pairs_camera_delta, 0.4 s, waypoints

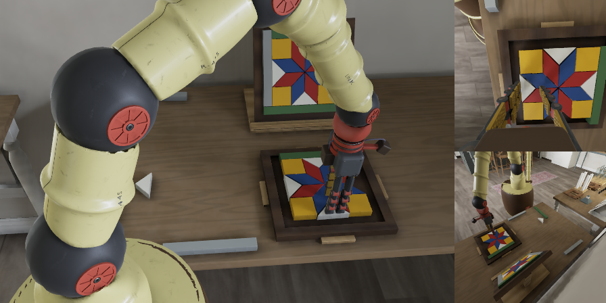R 251 110 1047, 0 72 70, -8 -69 72, 44. Base. Camera 870, 0 -72 -70

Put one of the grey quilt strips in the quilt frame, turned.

position x=-102 y=-76 z=+61 rotation rx=-0.3 ry=+0.5 rz=+0.3 grip=-5 | base forward=+0 left=+0 turn_left=+0.0
